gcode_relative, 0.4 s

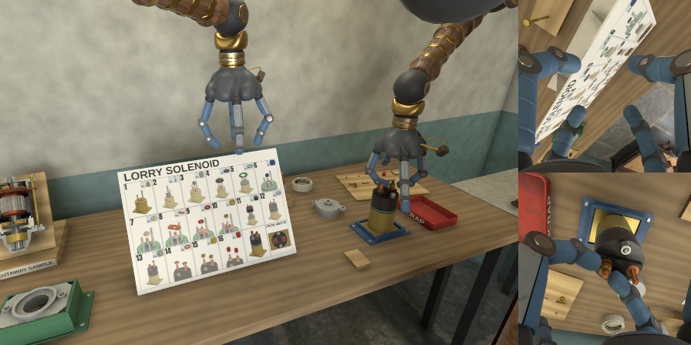R 406 -48 151, 0 0 -100, 50 87 0, 19, tips 0 -19 163, 144 0 160, 0 20 163, -144 0 160. L 505 384 319, 0 0 -100, -17 -99 0, 83, tips 0 51 179, 52 0 179, 0 -51 178, -52 0 179. Base. Camera -191 553 569, 86 -28 -43, -32 -95 -3

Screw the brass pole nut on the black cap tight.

T1 G91 G1 X0.0 Y0.9 Z-0.5 A-0.1 B-0.2 C-13.4 S10.5
T1 M100 (thumb) 0.0 3.2 -1.2
T1 M100 (middle) 0.0 -3.7 -2.1
T2 G91 G1 X0.0 Y0.0 Z0.0 A0.0 B0.0 C0.0 S83.3
